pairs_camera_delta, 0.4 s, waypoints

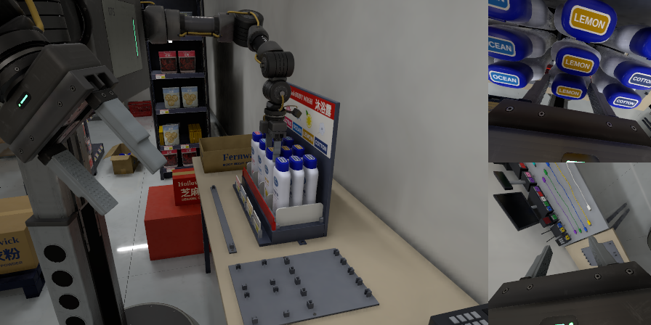R -115 18 310, 64 75 16, -74 54 40, 70. L 93 -28 1056, -3 93 37, 22 37 -90, 72. Base. Camera 607, -1 -93 -38

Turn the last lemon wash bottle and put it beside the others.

R: position x=+0 y=+0 z=+0 | L: position x=-12 y=-70 z=-25 rotation rx=+1.7 ry=+3.3 rz=-7.9 | base forward=+0 left=+0 turn_left=+0.0
